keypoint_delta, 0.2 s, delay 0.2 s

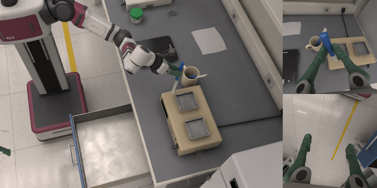R -578 1312 394, 0 100 0, 97 0 26, 100. L 203 1129 725, 79 62 5, 28 -29 -92, 16. Camera 1530, 4 88 47, 100 -4 0

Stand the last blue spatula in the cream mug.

L553499536497496562504479533
